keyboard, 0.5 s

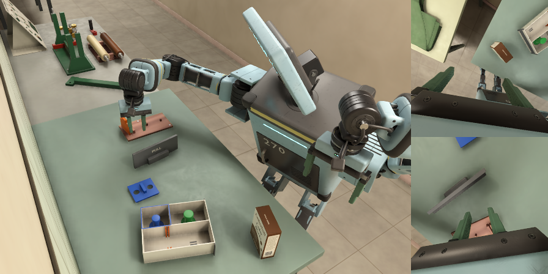R -227 787 986, -1 100 0, -96 -1 -28, 38. L 321 580 536, 0 100 0, -72 0 69, 110. Base. Camera 1843, 3 64 77, 100 -4 0

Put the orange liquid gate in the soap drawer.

R> a59 f13 w94 q17
